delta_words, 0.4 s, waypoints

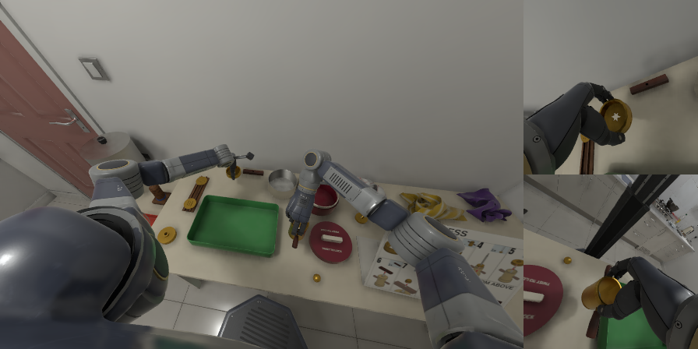R 137 582 276, 1 100 0, -42 0 -91, 54, tips 15 9 125, 24 78 125, 6 79 125, -9 40 58, -21 40 52. L -140 636 579, 0 100 1, 12 1 -99, 67, tips 15 -4 125, 24 -86 126, 6 -86 125, -10 -42 57, -22 -41 51. Base. Head 20 49. Camera 761, 0 75 66, 100 0 0

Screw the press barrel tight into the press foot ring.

R right 92 up 4 away 22 cw 11 close 14t502529495i498484497m500485496r499501499l500501500 L right 69 up 12 near 75 cw 4 close 15t501470497i499514499m500516497r499499499l500499499 B500500500
